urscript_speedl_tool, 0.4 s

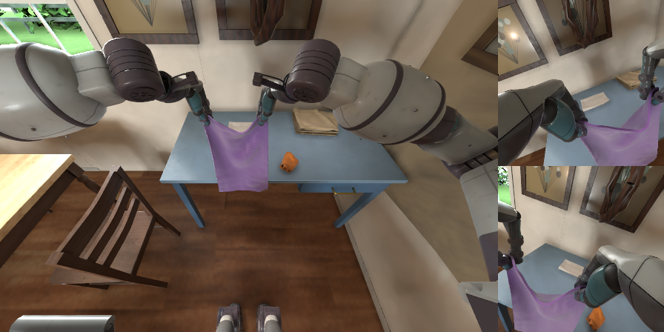R 43 322 481, -26 96 12, 0 -13 99, 0, tips 21 45 154, 30 64 155, 6 63 155. L -140 320 483, 25 96 13, 1 13 -99, 0, tips 18 -43 154, 29 -61 154, 6 -61 154. Base. Head 0 50. Camera 1544, 0 77 64, 100 0 0

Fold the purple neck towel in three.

speedl(in_tool([-0.048, -0.005, 0.127, -0.03, 0.00, -0.01]), a=5) # right
rq_move(255) # right
set_thumb([0.000, 0.000, 0.000]) # right
set_index([0.000, 0.000, 0.000]) # right
set_middle([0.000, 0.000, 0.000]) # right
speedl(in_tool([-0.048, 0.013, 0.129, 0.05, 0.01, 0.00]), a=5) # left
rq_move(255) # left
set_thumb([0.000, 0.000, 0.000]) # left
set_index([0.000, 0.000, 0.000]) # left
set_middle([0.000, 0.000, 0.000]) # left
set_base([0.000, 0.000, 0.000])
set_head([0.00, 0.00])
